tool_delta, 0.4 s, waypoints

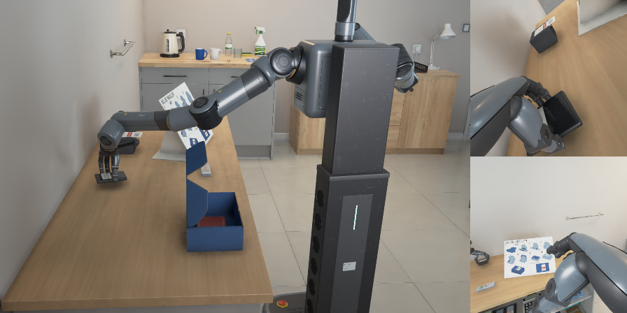R 365 309 2197, -54 68 -49, -81 -26 52, 96, tips 17 -12 122, 29 101 125, 6 106 125, -18 106 121. L -443 680 1671, -1 100 0, 40 1 -92, 69, tips 16 -5 123, 28 -90 125, 6 -91 124, -17 -92 121. Base. Camera 1519, 1 34 94, 100 -3 0

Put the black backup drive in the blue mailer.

R500498499500500500500t500500500i500504498r500499501 L524494417500500500485t502471497i499515500m500506500r500505500 B500500500
